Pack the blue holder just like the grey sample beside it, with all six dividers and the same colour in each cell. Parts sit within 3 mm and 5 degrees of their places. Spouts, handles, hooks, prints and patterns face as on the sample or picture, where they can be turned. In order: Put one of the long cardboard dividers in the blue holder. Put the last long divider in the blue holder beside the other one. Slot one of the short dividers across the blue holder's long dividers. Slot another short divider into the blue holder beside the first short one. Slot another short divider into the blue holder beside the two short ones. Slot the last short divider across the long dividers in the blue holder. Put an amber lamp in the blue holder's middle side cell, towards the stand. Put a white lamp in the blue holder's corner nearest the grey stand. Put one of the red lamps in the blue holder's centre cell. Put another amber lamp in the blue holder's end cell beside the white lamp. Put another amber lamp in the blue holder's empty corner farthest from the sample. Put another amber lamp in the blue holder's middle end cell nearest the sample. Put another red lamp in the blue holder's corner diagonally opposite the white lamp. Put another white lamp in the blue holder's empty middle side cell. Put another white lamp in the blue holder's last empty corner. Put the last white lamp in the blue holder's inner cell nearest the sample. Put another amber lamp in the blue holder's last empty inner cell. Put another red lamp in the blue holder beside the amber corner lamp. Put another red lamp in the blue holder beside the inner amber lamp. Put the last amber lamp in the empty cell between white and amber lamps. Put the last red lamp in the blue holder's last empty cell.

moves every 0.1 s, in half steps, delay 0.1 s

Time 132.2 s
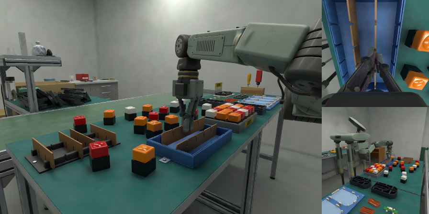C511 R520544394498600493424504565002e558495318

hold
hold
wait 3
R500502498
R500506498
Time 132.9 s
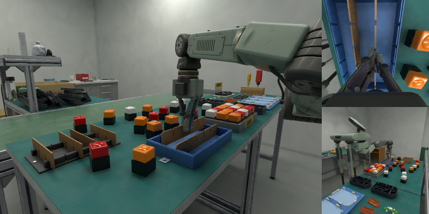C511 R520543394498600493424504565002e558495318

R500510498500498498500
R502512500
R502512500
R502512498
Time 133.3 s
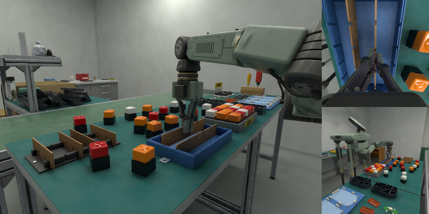C511 R520545394499600492424504564002e558496317

R502512498
R500500500500500500500
hold
hold
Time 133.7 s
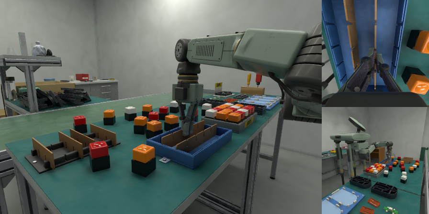C511 R520546394498600493424503565002e558497317

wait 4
R502502498
R502508498500498498500
R502512498
R500496500500500500500
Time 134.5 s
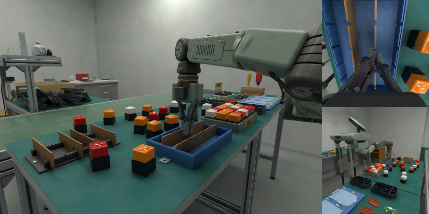C511 R520547394498600493424503565002e558497317

R500490500500500500500
hold
hold
hold
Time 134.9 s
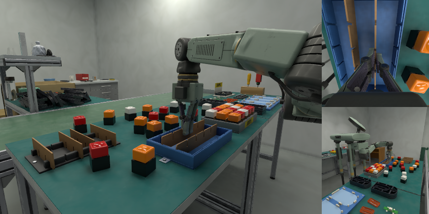C511 R520546394499600493424504565002e558497317

hold
R502492500
R502484500
R500476498
R500472498
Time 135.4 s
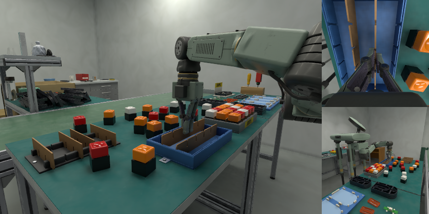C511 R520545394499600493424503565002e558497317

R500472500
R502478500
R500488500
hold
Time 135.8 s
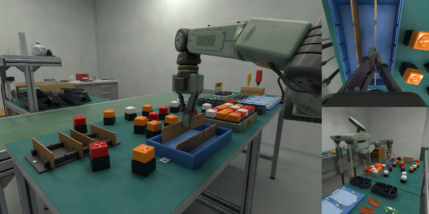C511 R520539394499600493424504564002e559494318

hold
hold
R500504502502500502500
R500508502503500504500
R500506500503500504500
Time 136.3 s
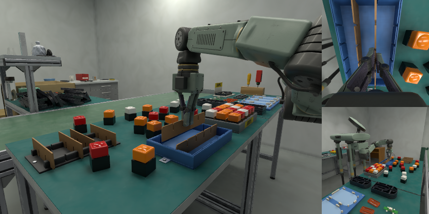C511 R520539394499600493424503564002e559495318

hold
R500500500
hold
hold
R500504500
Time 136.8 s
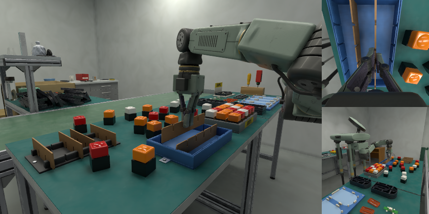C511 R520540394497600495424501564002e559495317

R500506500500502500500
R500510502
R500512502
R500512500
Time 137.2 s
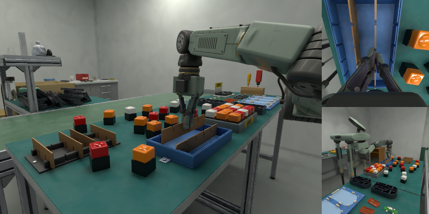C511 R520541394497600495424501565002e559496317

R500510500
R500510500
R500512500
R500512500
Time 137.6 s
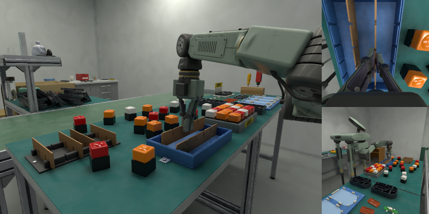C511 R520544394497600495424501565002e559497317

R500512500
R500512500e502498500
R500512500
R500510500
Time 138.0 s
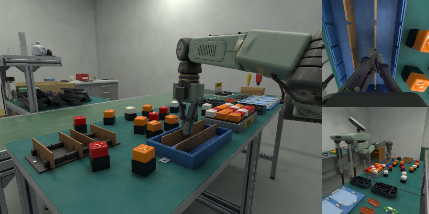C511 R520546394497600495424501565002e559498316

R500512500
R500510500
hold
R500500500
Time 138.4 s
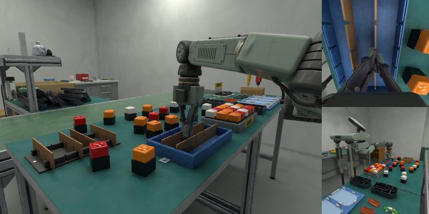C511 R520548394497600495424501565002e559499316

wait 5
R500500500498500500511
hold
hold
hold
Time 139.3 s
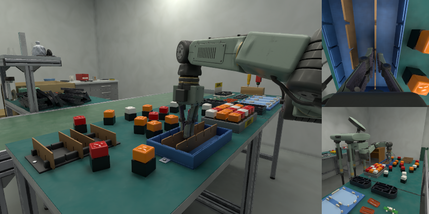C511 R520548394497600494424502565012e559498316

R498498500
R498488500
R498472500
R492448499500504500500
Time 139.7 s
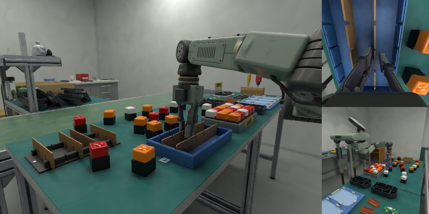C511 R519547394497600494424502565017e559498316

R482428499500512500500
R467432500500522500500
R455452500500530498500
R447474501499536496500e471500521
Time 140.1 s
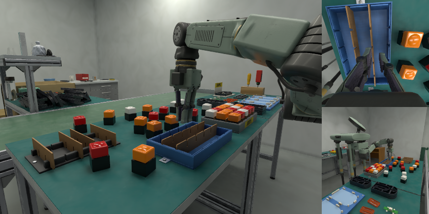C511 R516534394496600495430501571017e557494319

R445492500500538498500e481490520
R445498500500538498500e489484516
R445500500500536500500e483494517
R445500500500536500500e475510517
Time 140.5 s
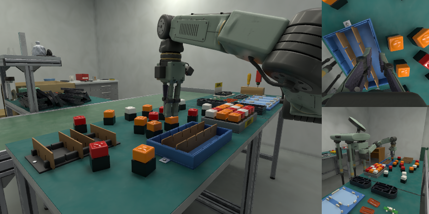C511 R504531394498600495452503588017e552493323

R447500499500538498500e471516519
R447500499500538498500e473512521
R447500501502536500500e481498520
R445500500502538500500e485486521
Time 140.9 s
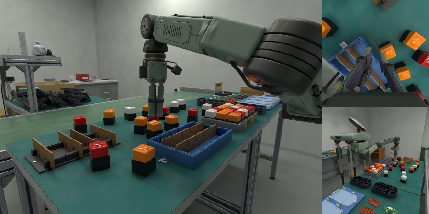C511 R493531394499600496477503597017e547495328

R445500500500538500500e482492524
R445502502500536500500e478504524
R447502499500536500500
R445502500500538500500
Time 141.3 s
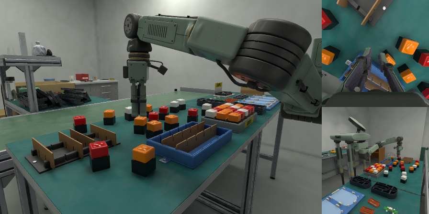C511 R481531394499600497505503600017e542494333

R447504501500538500500
R447506499500536500500
R447506499502536502500
R445510500502538502500
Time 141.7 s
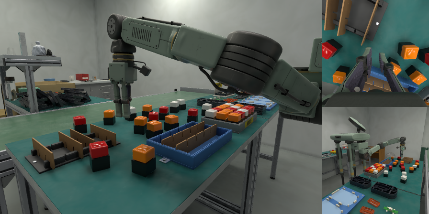C511 R470532394500600498532502595017e536497340

R445514500500538500500e476504537
R445522502500538500500
R451528501500534502500
R467532500500522502500
